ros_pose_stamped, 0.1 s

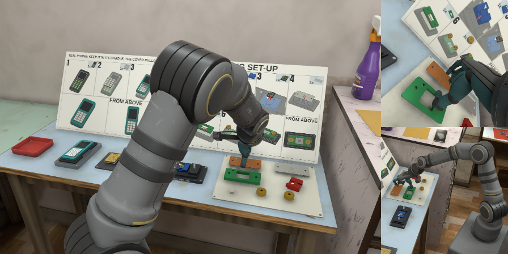R 556 -6 37, 0 0 -100, 96 28 0, 32, tips 13 9 91, 13 70 91, 6 37 62. Base. Camera -111 -244 504, 75 47 -46, 53 -85 -1
pose: {position: {x: 0.5556, y: -0.0064, z: 0.0368}, orientation: {x: -0.599, y: -0.800, z: -0.001, w: 0.003}}
gripper: {position: 0.0318}
thumb: {thumb_x: 0.0128, thumb_y: 0.0088, thumb_z: 0.0909}
index: {index_x: 0.0127, index_y: 0.0696, index_z: 0.0915}
middle: {middle_x: 0.0056, middle_y: 0.0369, middle_z: 0.0618}
base: {forward: 0.0000, left: 0.0000, turn_left: 0.000}

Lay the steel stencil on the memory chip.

pose: {position: {x: 0.5920, y: -0.0664, z: 0.0339}, orientation: {x: -0.600, y: -0.800, z: 0.000, w: 0.001}}
thumb: {thumb_x: 0.0127, thumb_y: 0.0086, thumb_z: 0.0907}
index: {index_x: 0.0124, index_y: 0.0698, index_z: 0.0914}
middle: {middle_x: 0.0056, middle_y: 0.0369, middle_z: 0.0619}
base: {forward: 0.0000, left: 0.0001, turn_left: 0.000}
